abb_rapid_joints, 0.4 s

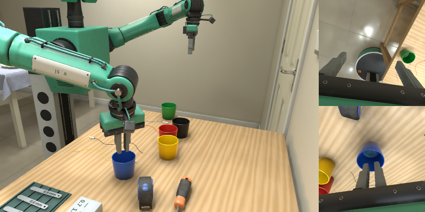R joints -21 110 7 100 118 -77 59, 472 -536 98, -10 17 -98, -76 -64 -3, 12. L joints 114 32 -93 90 111 -99 60, 595 136 286, 0 0 -100, 0 -100 0, 110. Torso joints 526. Camera 699 -1109 467, -19 91 -36, 98 21 2
T_ROB_R: MoveAbsJ [-20.8,109.8,7.0,99.6,117.7,-76.6,58.7], vmax, fine, tool0;
T_ROB_R: g_MoveTo 11.8;
T_ROB_L: MoveAbsJ [114.2,31.6,-93.1,90.2,110.6,-99.3,59.8], vmax, fine, tool0;
T_ROB_L: g_MoveTo 110.0;
Set_torso [526.4];

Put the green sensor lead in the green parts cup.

T_ROB_R: MoveAbsJ [-21.3,109.7,6.9,99.4,117.7,-75.9,59.8], vmax, fine, tool0;
T_ROB_L: MoveAbsJ [114.2,31.9,-93.1,90.2,110.6,-99.6,59.6], vmax, fine, tool0;
